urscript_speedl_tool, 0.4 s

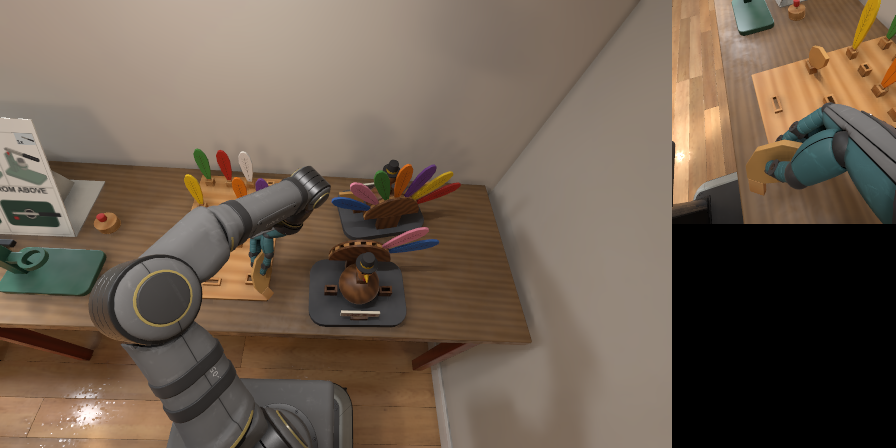R -121 620 272, -9 68 -73, -69 48 54, 4, tips 13 31 104, 18 47 105, 3 47 105. Base. Camera 770, 5 85 53, 100 -6 0

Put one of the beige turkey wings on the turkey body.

speedl(in_tool([0.001, -0.071, 0.036, 0.58, -0.21, -0.36]), a=5)
rq_move(255)
set_thumb([0.000, 0.000, 0.000])
set_index([0.000, 0.000, 0.000])
set_middle([0.000, 0.000, 0.000])
set_base([0.000, 0.000, 0.000])
